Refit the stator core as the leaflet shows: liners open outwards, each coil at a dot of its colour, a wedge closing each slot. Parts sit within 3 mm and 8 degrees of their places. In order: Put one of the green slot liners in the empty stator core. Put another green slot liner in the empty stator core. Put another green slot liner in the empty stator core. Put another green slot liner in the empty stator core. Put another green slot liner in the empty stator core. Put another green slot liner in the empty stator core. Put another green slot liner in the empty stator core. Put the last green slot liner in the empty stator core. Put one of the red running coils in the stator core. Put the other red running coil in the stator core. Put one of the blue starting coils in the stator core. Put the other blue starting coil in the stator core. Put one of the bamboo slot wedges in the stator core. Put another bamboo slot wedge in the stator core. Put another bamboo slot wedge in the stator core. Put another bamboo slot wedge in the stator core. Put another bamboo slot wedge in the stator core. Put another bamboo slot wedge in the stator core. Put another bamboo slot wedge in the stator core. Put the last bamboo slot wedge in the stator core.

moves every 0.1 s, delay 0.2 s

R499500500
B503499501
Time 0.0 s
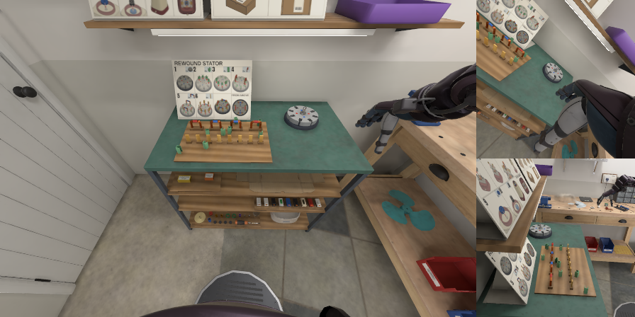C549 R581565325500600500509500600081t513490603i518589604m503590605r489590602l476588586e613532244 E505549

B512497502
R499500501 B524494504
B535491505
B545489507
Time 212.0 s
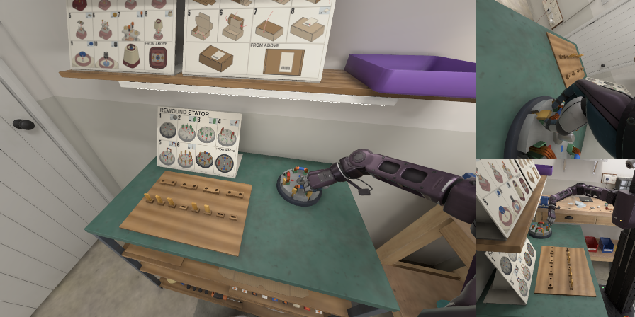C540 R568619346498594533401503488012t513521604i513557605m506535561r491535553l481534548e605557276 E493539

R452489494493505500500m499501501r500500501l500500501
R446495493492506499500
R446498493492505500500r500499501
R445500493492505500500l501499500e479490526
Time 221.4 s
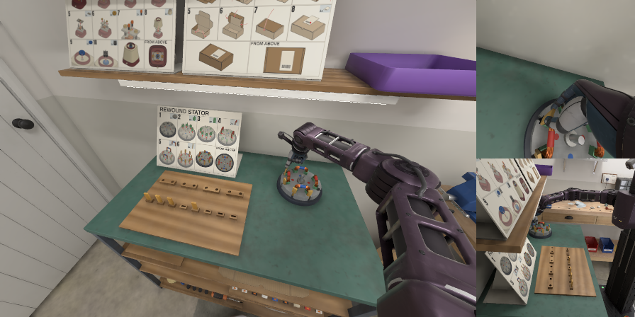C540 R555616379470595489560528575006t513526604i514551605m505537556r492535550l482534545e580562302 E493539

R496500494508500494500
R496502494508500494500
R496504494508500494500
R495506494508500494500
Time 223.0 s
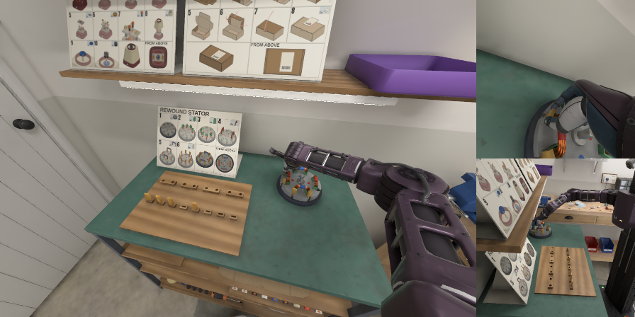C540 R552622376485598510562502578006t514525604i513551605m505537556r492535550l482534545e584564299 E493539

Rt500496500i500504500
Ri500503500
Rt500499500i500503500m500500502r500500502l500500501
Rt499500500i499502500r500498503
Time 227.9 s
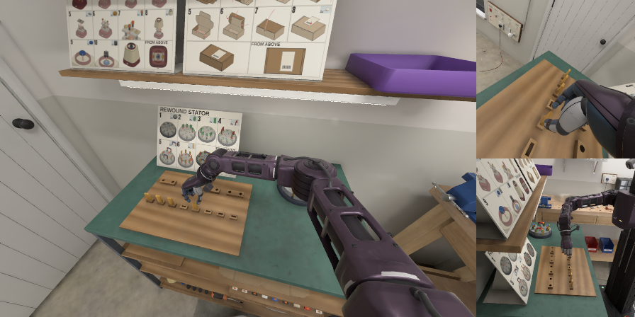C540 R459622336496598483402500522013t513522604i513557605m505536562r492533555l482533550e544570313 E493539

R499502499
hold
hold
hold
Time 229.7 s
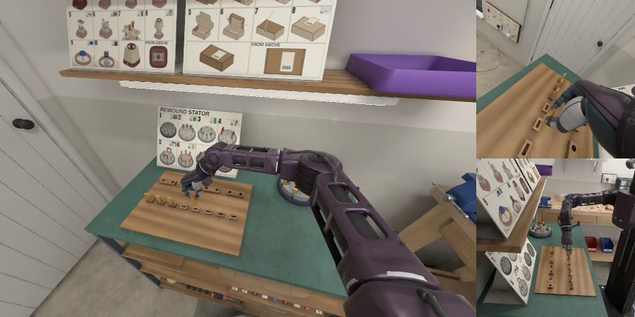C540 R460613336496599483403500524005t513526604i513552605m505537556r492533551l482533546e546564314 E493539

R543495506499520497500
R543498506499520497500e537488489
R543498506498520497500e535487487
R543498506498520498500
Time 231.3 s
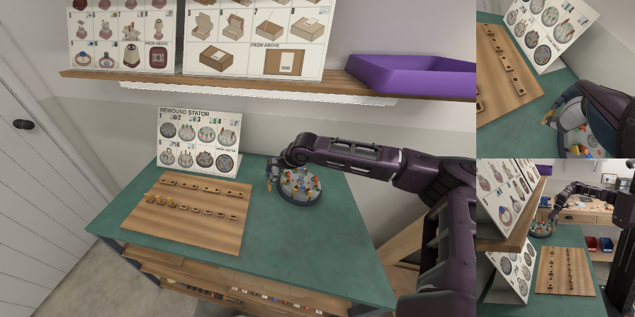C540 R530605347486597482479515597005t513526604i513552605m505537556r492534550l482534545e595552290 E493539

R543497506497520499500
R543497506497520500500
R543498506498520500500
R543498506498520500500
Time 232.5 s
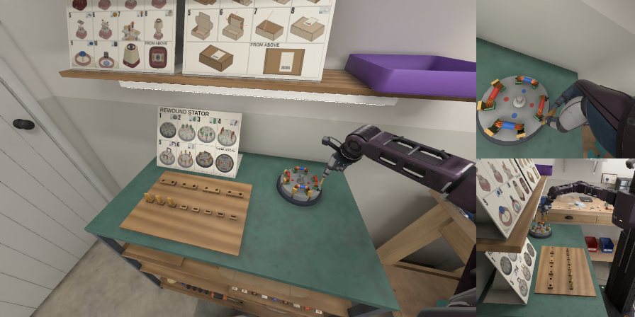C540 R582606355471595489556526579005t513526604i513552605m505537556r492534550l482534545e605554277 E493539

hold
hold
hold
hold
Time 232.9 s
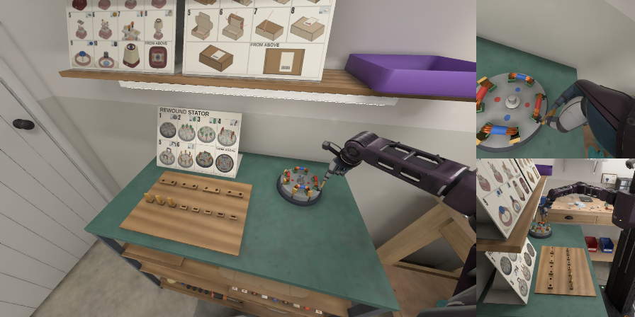C540 R584611355471595490558526577005t513526604i513552605m505537556r492534550l482534545e605555277 E493539

R498502500499500501500
R498505501498500502500
R498507501
R498507501
R497508501
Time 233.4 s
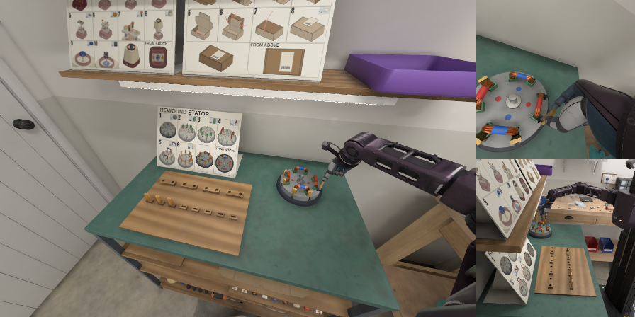C540 R584612356469594488558528577005t513526604i513552605m505537556r492534550l482534545e604555278 E493539

R495508501
R496507501
R497505501
R500503501
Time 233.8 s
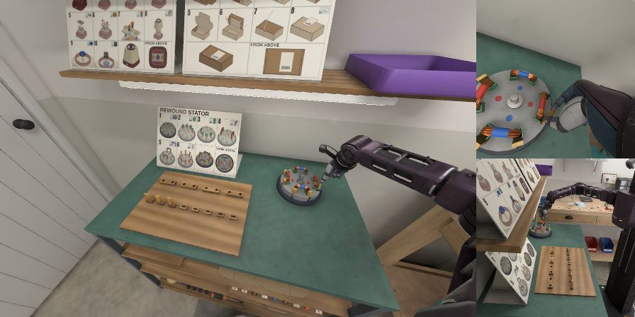C540 R583616357469594488558528577005t513526604i513552605m505537556r492534550l482534545e603556279 E493539

R502501502
R501500500503501498500
R497499497506501496500
R496500495508500494500
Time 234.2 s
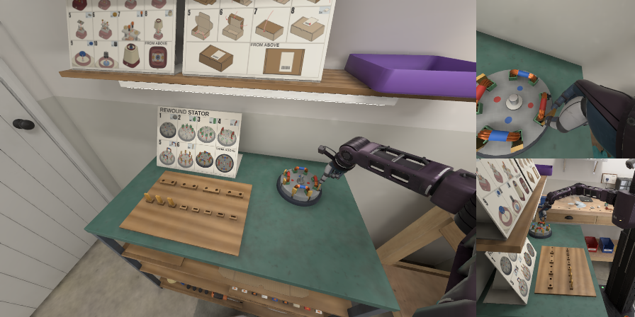C540 R583617358470595489558528577005t513526604i513552605m505537556r492534550l482534545e603557280 E493539

R496502494508500494500
R496505494508500494500
R496506494507500494500
R496507495507500494500
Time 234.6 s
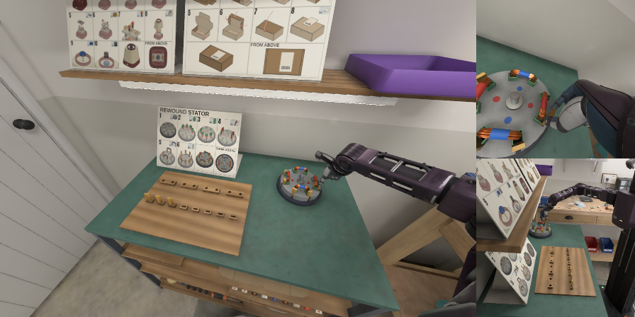C540 R582618356477597499560515579005t513526604i513552605m505537556r492534550l482534545e605557277 E493539

R496508495506500496500
R497508497504500498500
R498507498
R499504499
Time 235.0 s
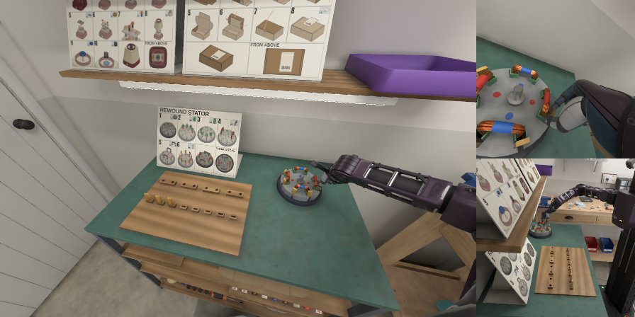C540 R581621355484598508561504579005t513526604i513552605m505537556r492534550l482534545e606559275 E493539

hold
hold
Rt500505499i501497500
Rt500502500i500499500
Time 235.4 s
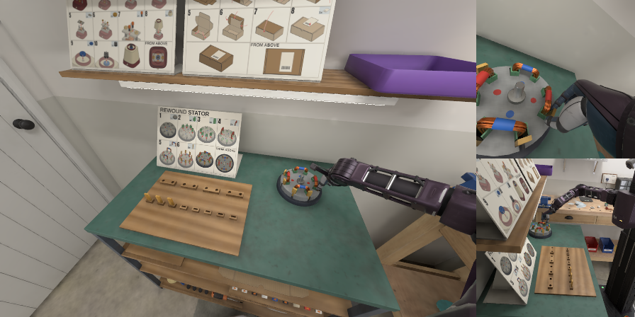C540 R581622354484598508561503579005t513526604i513552605m505537556r492534550l482534545e606560275 E493539

Rt500499500i500501500
Rt500496500i500503499
Rt500496500i500503500
hold
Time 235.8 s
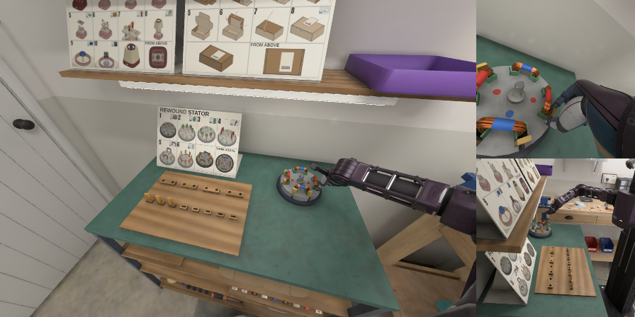C540 R581623354484598508561503579007t513525605i513553605m505537556r492534550l482534545e606560275 E493539

Rt500498500i499502500m500500502r500500502l500500501
Rm500499503r500500504l500500502
R499498500m500499503l500499504
R499492500i500501500m500499503r500499502
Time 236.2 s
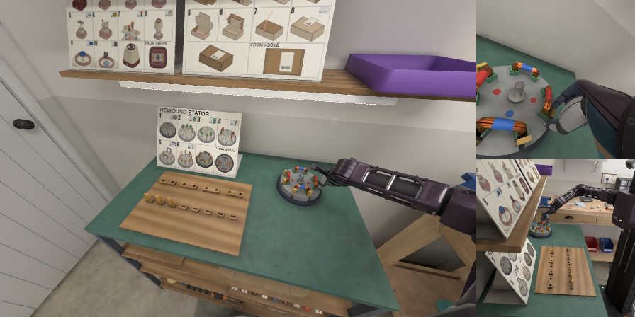C540 R581623354484598508561503579012t513522605i513556605m505536557r492534551l482534545e606560275 E493539

R497484499500499499500m500500502r500500502l500499503e502493498
R487477498500495499500m500500502e501491499
R475474497500491500500m500501501e500492501
R462481497500486500500m500501501e498495505
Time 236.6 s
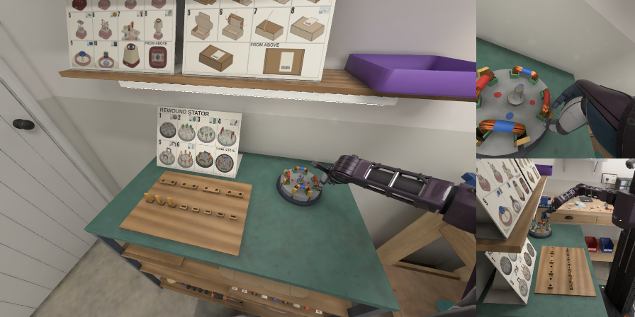C540 R580619354484598508560503580012t513522604i513558605m505535560r492534555l482533549e606558274 E493539

R453490496500482500500m500501501e494497510
R449497496500480500500e492499513
R449499495500480500500e490499515
R448500495500480500500e489499517
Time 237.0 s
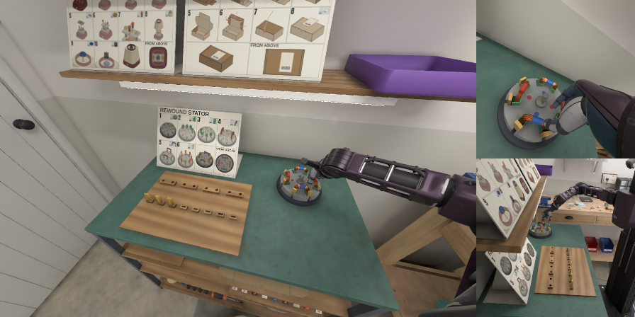C540 R565612353483598505542503591013t513521604i513558605m505536562r492534555l482533550e605556276 E493539

R448500495500480500500e486499519
R448501495500480500500e485500520
R449500495501480500500e483499520
R448500495501480501500
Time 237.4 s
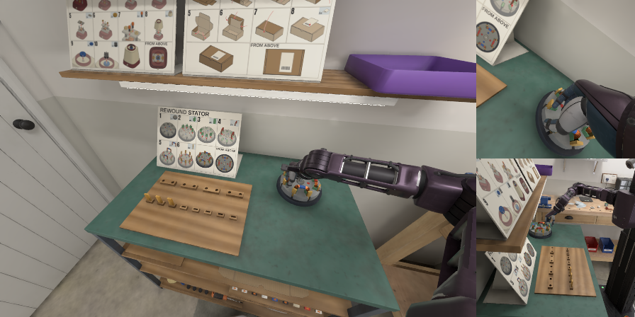C540 R544612351483599500514503599013t513521604i513558605m505536562r492534555l482533550e600556284 E493539

R448500495500480501500
R448500495500480501500
R449500495500480500500
R449500495500480500500e472498521
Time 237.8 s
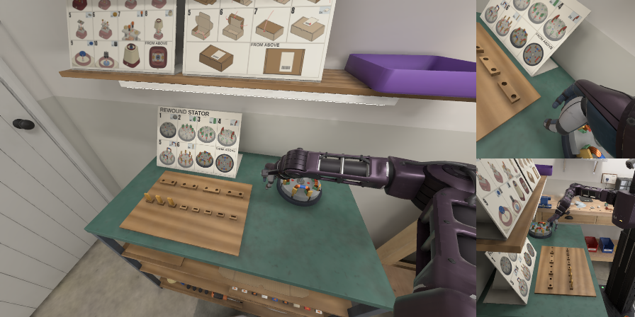C540 R523613349483599496486502599013t513521604i513558605m505536562r492534555l482533550e592555293 E493539

R448500495500480501500e469497522
R448500495501480501500
R448500495501480500500
R449500495501481500500
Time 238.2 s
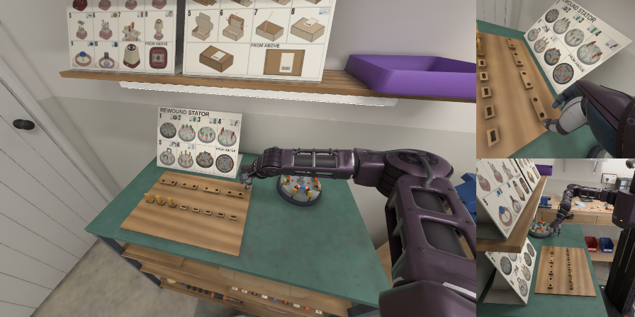C540 R502614348485598491459502591013t513521604i513558605m505536562r492534555l482533550e581556302 E493539

R449500495500481501500
R448500495500480501500
R448500495501480500500e458500513
R448500494501480500500e455501511
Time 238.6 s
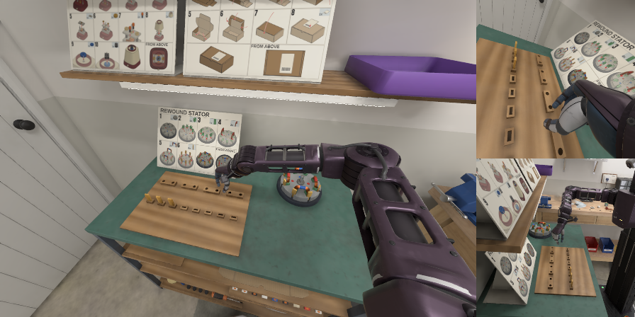C540 R482614346488598487435502576013t513521604i513558605m505536562r492534555l482533550e566557310 E493539

R448500494501480501500e454507508
R449499495500480501500e452511505
R449500495500480501500
R448501494501481501500
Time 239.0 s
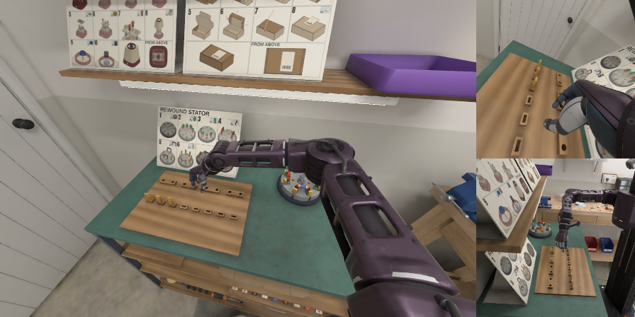C540 R461613344492598485416501554013t513521604i513558605m505536562r492534555l482533550e548557314 E493539

R450502494501481500500
R458503495501484500500
R468504496501488501500
R483503498501493501500
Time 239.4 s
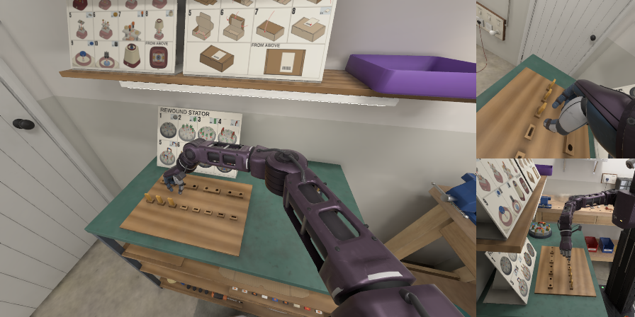C540 R441614342496598483405501530013t513521604i513558605m505536562r492534555l482533550e526564313 E493539

hold
R500500500
hold
hold
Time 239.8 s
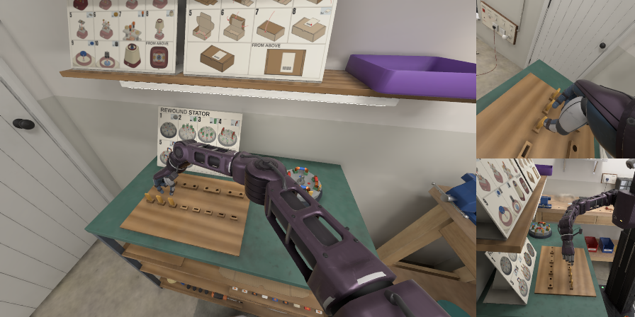C540 R434615341496598483402500521013t513521604i513558605m505536562r492534555l482533550e515567310 E493539

R500508499
R500517499
R500520499
R500518500
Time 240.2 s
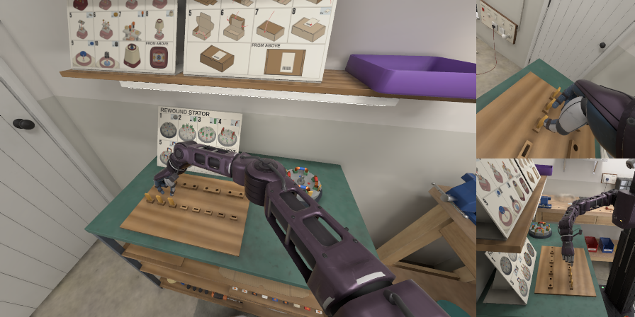C540 R435618342496598483402500521013t513521604i513558605m505536562r492534555l482533550e514567310 E493539

R500514499
R500511499
R500506499
hold
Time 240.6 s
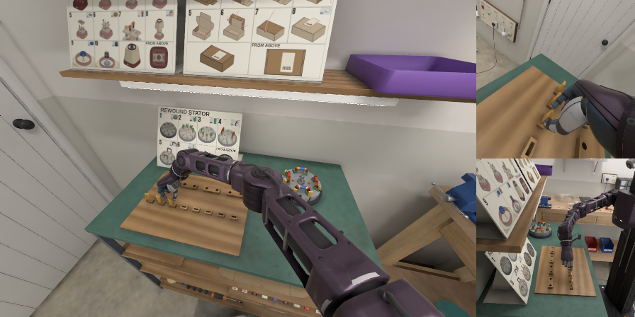C540 R435625342496598483402500521013t513521604i513558605m505536562r492534555l482533550e513572308 E493539

hold
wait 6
Rt500505500i500496500
hold
Rt500505500i500496500
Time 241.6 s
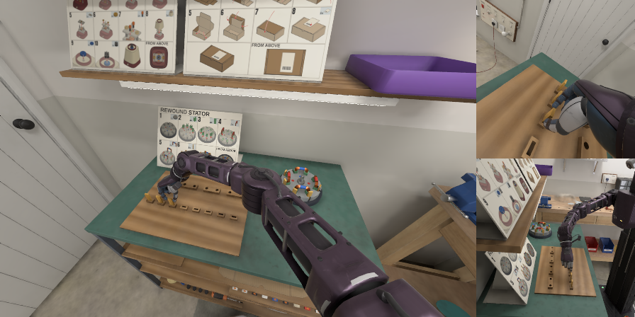C540 R435626342496598483402500521013t513522604i513558605m505536562r492534555l482533550e513573308 E493539

Rt500502500
Rt500506498i501494498m500500499r500500498l501500499
Rm500500497l501500498
R501495499i501494499r500500497
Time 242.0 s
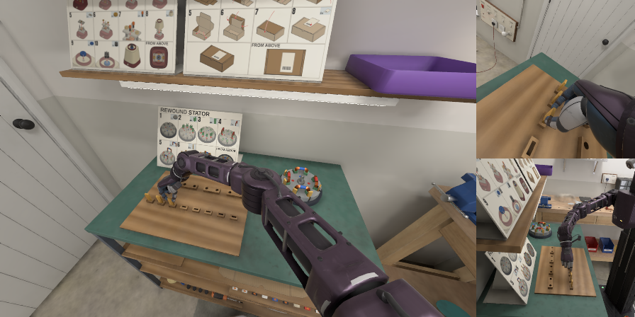C540 R435626342496598483402500521006t513526605i513554605m505536562r492534555l482533550e513573308 E493539

R500488498m500500497l500500498
R500477499m500500497r500500498l500500498e505484505
R500466499t501505499r500500498l500500498
R511463501500503499500
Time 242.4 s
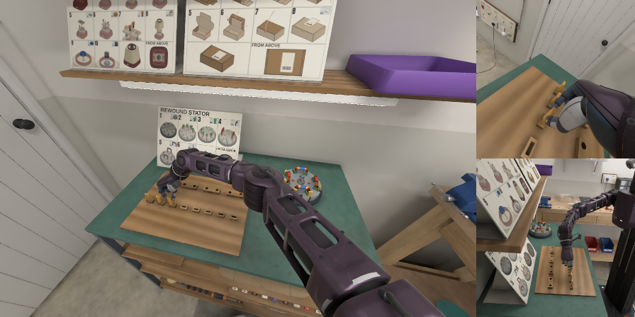C540 R435623341496598483402500521005t513527604i513553605m505537558r492534552l482533547e514572309 E493539

R529468504499507498500
R546479508499510498500m500501499r499501499l500501499
R555489510499512498500e557484508
R557496510499513497500e554486504
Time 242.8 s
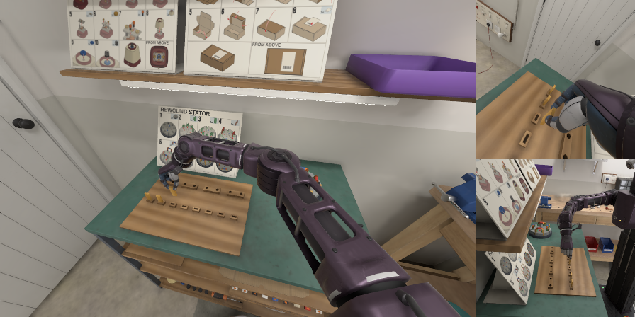C540 R442609343497599483404502528005t513527604i513552605m506537557r492534550l482533546e522562312 E493539

R558497510499514497500e553489500
R557498509498513497500e550492497
R557498510498513497500e547493493
R557498510498513497500e545493490
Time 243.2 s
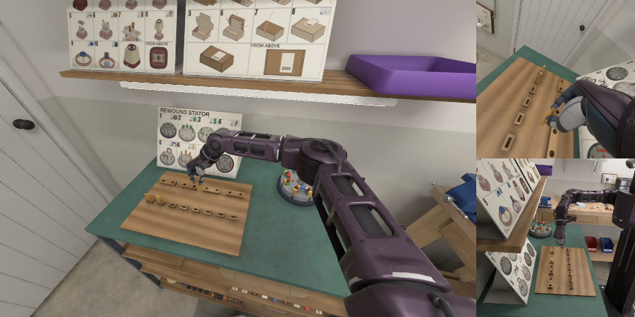C540 R466608348497598483411505545005t513527604i513552605m506538556r491535550l482534545e544557314 E493539

R557498510498513497500e541493489
R557498510498513497500e540494486
R557498510498513497500e537495485
R556497510498513497500
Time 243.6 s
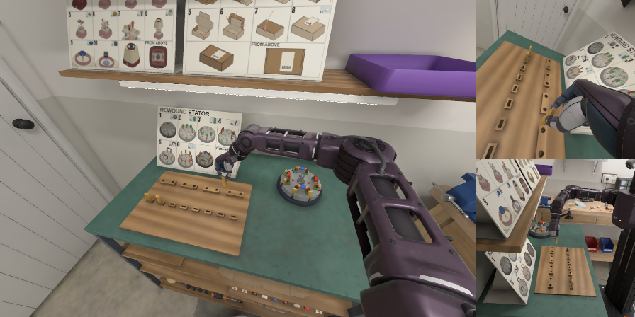C540 R489606352497598481421509561005t513527604i513552605m506538556r491535550l482534545e563554311 E493539

R557497511498513498500
R557497510498513498500
R557498510498513498500
R557497510497514497500e524497482
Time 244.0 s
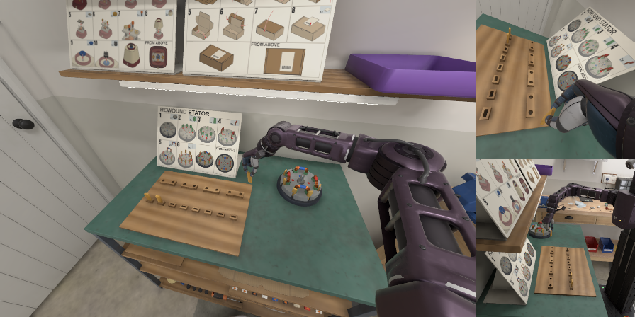C540 R513605357496598479434513574005t513527604i513552605m506538556r491535550l482534545e577553304 E493539

R557498510497514498500e520497485
R556497510498513498500e518497485
R557498510498513498500
R558498511498513498500
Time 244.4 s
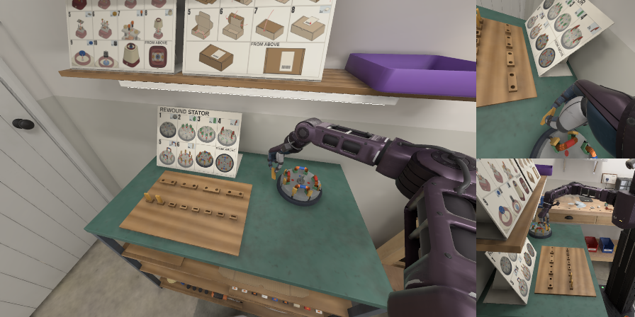C540 R537605361493597476450518585005t513527604i513552605m506538556r491535550l482534545e587552297 E493539

R557497511497513498500
R557497510497513498500
R557497510497514499500
R556501510498513499500
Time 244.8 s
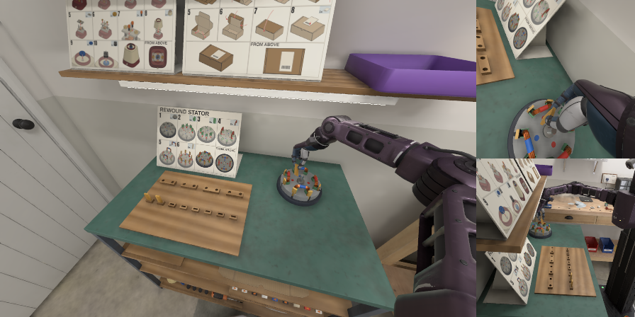C540 R560604366491596474467522592005t513527604i513552605m506538556r491535550l482534545e592553293 E493539

R553507510498512498500e494504505
R539513507498509499500e491505508
R520518504499505499500
R506516501
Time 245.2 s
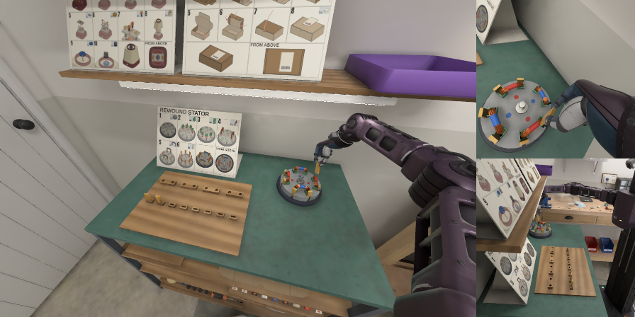C540 R583606370487595472484526595005t513527604i513552605m506538556r491535550l482534545e592555293 E493539

hold
hold
hold
hold
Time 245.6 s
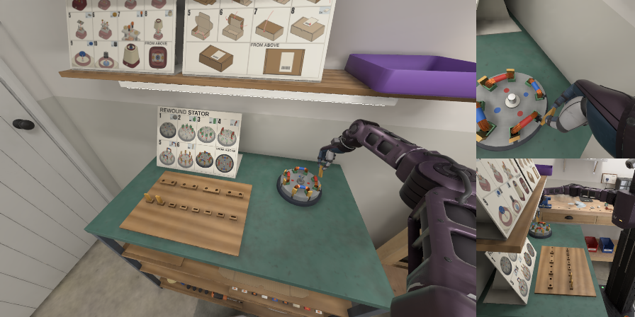C540 R586611370486595472487526596005t513527604i513552605m506538556r491535550l482534545e590557294 E493539

hold
hold
hold
R498499499
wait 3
R498502499501502500500
R497505499502503500500
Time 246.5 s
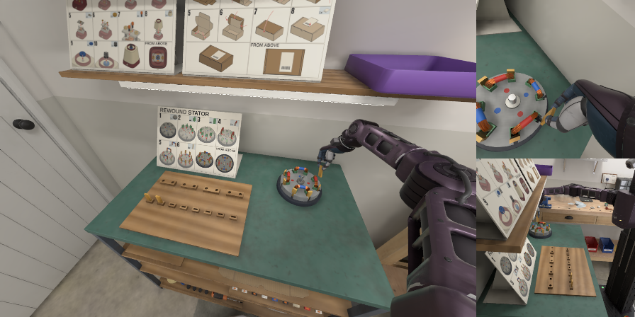C540 R586611371486595472487526596005t513527604i513552605m506538556r491535550l482534545e590557295 E493539

R498506498502502500500
R498506498
R496507498
R494508498
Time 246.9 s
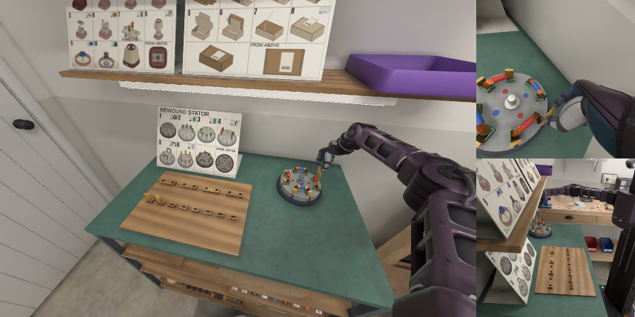C540 R586613371486596474489524596005t513527604i513552605m506538556r491535550l482534545e591558293 E493539

R495507498
R498506499
R498503501
R498500503501500500500
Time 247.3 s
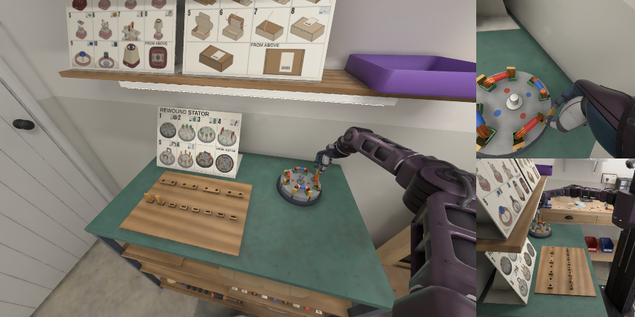C540 R584616370486596474489524596005t513527604i513552605m506538556r491535550l482534545e592559293 E493539

R499499501504500500500
R500500497508500501500
R501501493510500502500
R500502492510500502500
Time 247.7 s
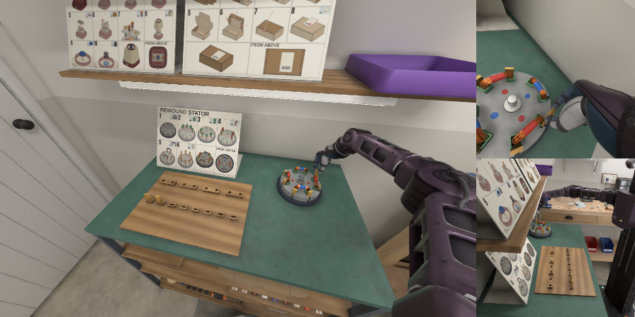C540 R584617371486596478489521597005t513527604i513553605m506538556r491535550l482534545e592560293 E493539

R500504493510500501500
R500505493510500501500
R500506493509500501500
R500508494507500502500
